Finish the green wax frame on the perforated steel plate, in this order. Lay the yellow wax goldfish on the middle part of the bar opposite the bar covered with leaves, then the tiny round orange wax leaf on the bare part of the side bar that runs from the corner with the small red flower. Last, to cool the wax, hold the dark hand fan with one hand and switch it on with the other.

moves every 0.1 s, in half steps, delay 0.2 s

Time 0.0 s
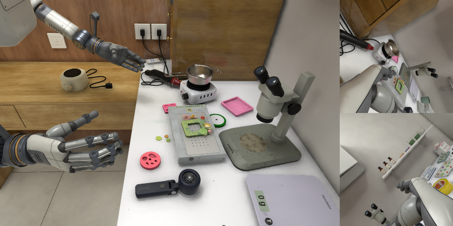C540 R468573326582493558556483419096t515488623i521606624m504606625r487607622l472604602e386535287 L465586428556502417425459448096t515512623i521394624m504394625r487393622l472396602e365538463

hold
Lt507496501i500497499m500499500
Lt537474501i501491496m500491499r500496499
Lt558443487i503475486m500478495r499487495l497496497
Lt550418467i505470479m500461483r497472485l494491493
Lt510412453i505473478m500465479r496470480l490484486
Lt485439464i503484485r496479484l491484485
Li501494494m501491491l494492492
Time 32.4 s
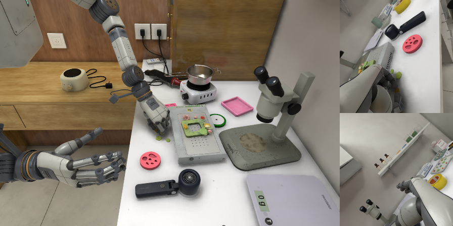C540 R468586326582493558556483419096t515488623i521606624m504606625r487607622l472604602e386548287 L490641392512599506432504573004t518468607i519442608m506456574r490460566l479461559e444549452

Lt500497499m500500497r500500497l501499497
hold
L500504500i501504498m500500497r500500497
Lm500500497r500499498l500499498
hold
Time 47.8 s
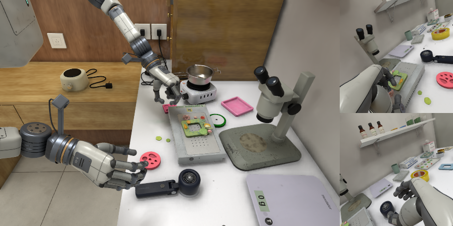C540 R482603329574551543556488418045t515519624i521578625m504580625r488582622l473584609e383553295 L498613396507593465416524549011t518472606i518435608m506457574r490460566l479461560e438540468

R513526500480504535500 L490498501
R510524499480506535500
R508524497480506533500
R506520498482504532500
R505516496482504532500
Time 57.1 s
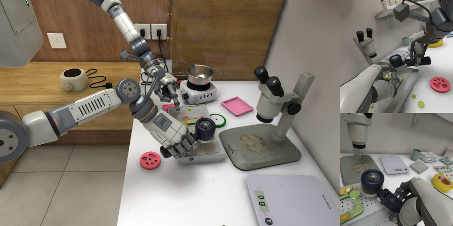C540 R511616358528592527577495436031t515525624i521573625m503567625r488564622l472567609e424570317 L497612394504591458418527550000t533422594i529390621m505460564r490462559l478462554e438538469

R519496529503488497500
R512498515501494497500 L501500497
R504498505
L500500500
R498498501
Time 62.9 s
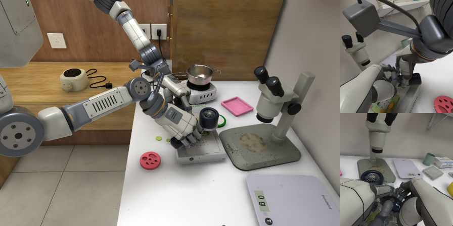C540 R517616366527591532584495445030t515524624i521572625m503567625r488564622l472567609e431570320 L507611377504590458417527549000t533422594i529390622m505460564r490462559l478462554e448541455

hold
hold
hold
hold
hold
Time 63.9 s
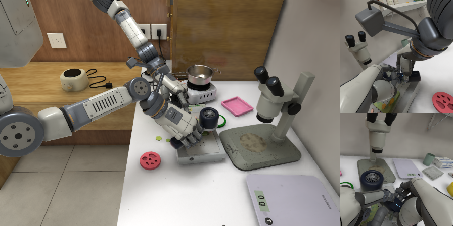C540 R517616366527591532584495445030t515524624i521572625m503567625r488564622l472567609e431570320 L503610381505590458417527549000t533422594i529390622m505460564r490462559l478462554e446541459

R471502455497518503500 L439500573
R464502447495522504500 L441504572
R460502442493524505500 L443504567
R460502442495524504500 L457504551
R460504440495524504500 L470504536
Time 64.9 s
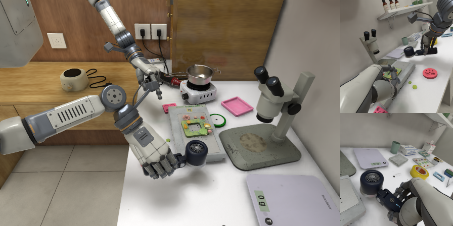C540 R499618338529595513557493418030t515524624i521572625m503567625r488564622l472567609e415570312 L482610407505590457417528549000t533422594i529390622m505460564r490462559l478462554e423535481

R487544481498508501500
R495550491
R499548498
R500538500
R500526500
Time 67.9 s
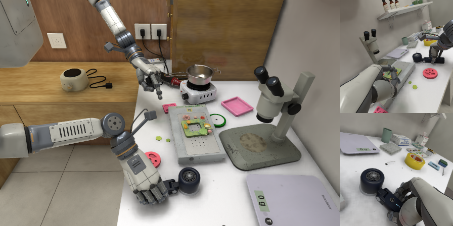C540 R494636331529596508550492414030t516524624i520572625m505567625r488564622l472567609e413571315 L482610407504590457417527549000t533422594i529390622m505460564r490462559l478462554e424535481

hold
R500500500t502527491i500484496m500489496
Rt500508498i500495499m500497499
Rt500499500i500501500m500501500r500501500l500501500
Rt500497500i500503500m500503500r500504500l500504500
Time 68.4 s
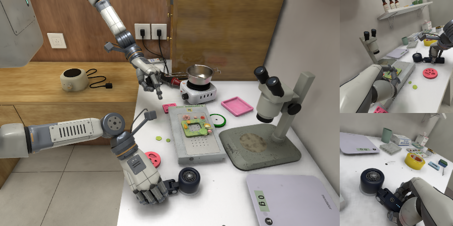C540 R494636331529596508550492414031t516524624i520572625m505567625r488564622l472567609e413571315 L482610407504590457417527549000t533422594i529390622m505460564r490462559l478462554e424535481

Rt500495500i500505500m500506500r500507500l500507500
Rt500486499i500514500m500513499r500516500l500516500
Rt499489500i500511500m499512500r500514500
Rt499494500i501503500m499507500
Ri501496500
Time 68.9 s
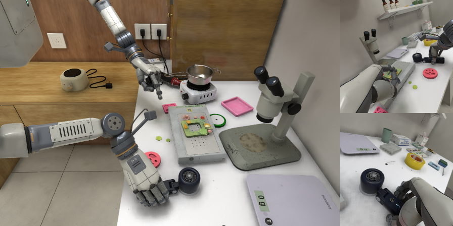C540 R494636331529596508550492414052t516514624i520583625m505578625r488576622l472579610e413571315 L482610407504590457417527549000t533422594i529390622m505460564r490462559l478462554e424535481

Rt500501500
Rt500501500
hold
hold
hold
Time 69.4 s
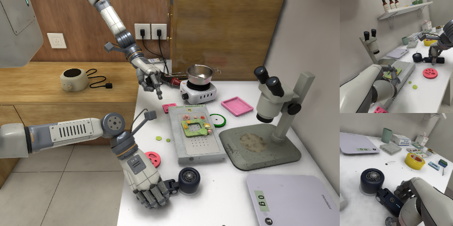C540 R494636331529596508550492414055t515511624i521581625m504582625r488582622l472584609e413571315 L482610407504590457417527549000t533422594i529390622m505460564r490462559l478462554e424535481

hold
hold
hold
hold
hold
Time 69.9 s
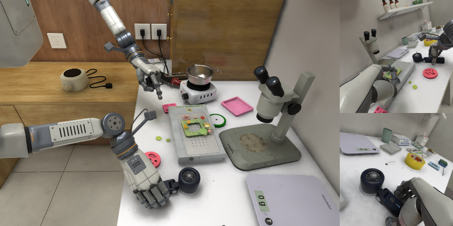C540 R494636331529596508550492414055t515511624i521581625m504582625r488582622l472584609e413571315 L482610407504590457417527549000t533422594i529390622m505460564r490462559l478462554e424535481

hold
hold
R500484500
R500466500
R494446496
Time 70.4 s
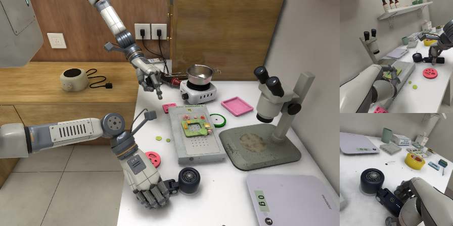C540 R494636331528596508550492414055t515511624i521581625m504582625r488582622l472584609e413571315 L482610407504590457417527549000t533422594i529390622m505460564r490462559l478462554e424535481

R486434490
R471434472
R455442457
R446446449
R447452451
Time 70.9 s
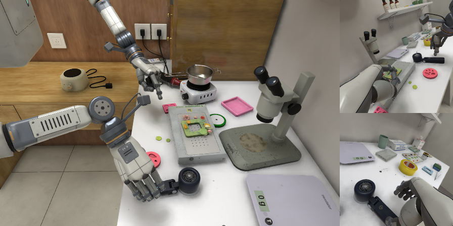C540 R490620327529595508550492414055t515511624i521581625m504582625r488582622l472584609e408569309 L482610407504590457417527549000t533422594i529390622m505460564r490462559l478462554e424535481

R459464462
R474478473
R486490486
hold
hold
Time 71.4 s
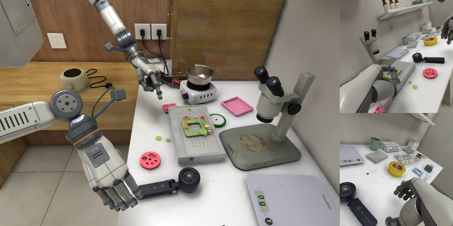C540 R479610316529595508550492414055t515511624i521581625m504582625r488582622l472584609e396560296 L482610407504590457417527549000t533422594i529390622m505460564r490462559l478462554e424535481

hold
hold
hold
hold
hold
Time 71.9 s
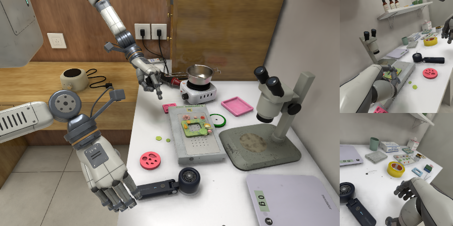C540 R479610316529595507550492414055t515511624i521581625m504582625r488582622l472584609e396560296 L482610407504590457417527549000t533422594i529390622m505460564r490462559l478462554e424535481

hold
hold
hold
hold
hold
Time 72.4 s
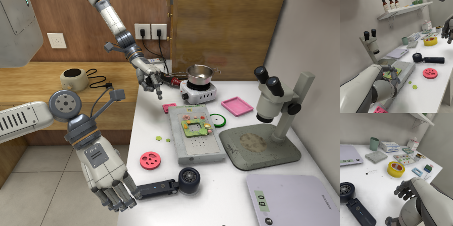C540 R479610316529595507550492414055t515511624i521581625m504582625r488582622l472584609e396560296 L482610407504590457417527549000t533422594i529390622m505460564r490462559l478462554e424535481

hold
hold
hold
hold
hold
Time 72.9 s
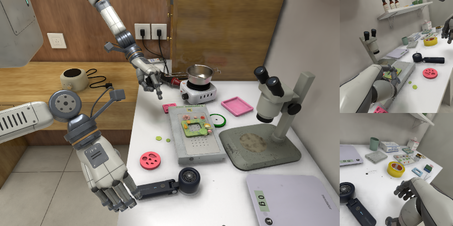C540 R479610316529595507550492414055t515511624i521581625m504582625r488582622l472584609e396560296 L482610407504590457417527549000t533422594i529390622m505460564r490462559l478462554e424535481

hold
hold
hold
hold
hold
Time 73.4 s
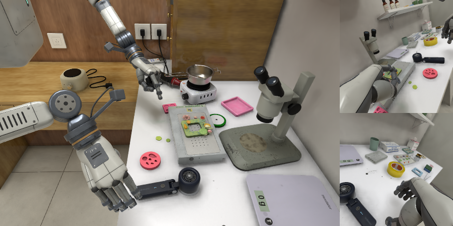C540 R479610316529595507550492414055t515511624i521581625m504582625r488582622l472584609e396560296 L482610407504590457417527549000t533422594i529390622m505460564r490462559l478462554e424535481

hold
hold
hold
hold
hold
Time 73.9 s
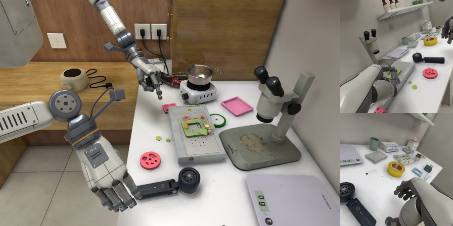C540 R479610316529595507550492414055t515511624i521581625m504582625r488582622l472584609e396560296 L482610407504590457417527549000t533422594i529390622m505460564r490462559l478462554e424535481

hold
hold
hold
hold
hold
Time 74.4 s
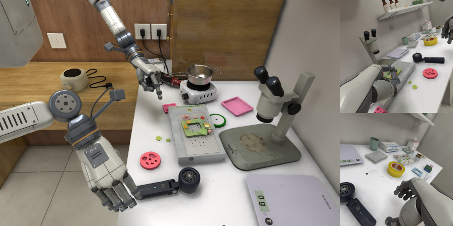C540 R479610316529595507550492414055t515511624i521581625m504582625r488582622l472584609e396560296 L482610407504590457417527549000t533422594i529390622m505460564r490462559l478462554e424535481

hold
hold
hold
hold
hold
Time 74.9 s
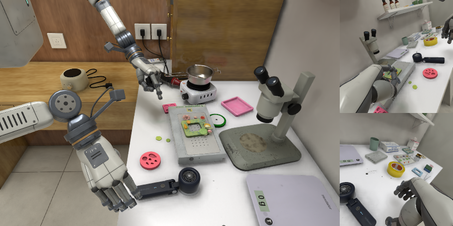C540 R479610316529595507550492414055t515511624i521581625m504582625r488582622l472584609e396560296 L482610407504590457417527549000t533422594i529390622m505460564r490462559l478462554e424535481

hold
hold
hold
hold
hold
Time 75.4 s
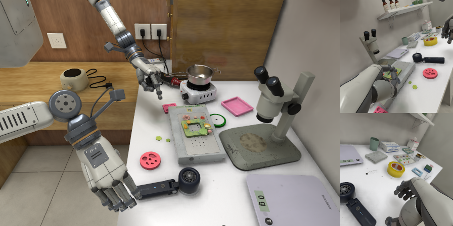C540 R479610316529595507550492414055t515511624i521581625m504582625r488582622l472584609e396560296 L482610407504590457417527549000t533422594i529390622m505460564r490462559l478462554e424535481

done
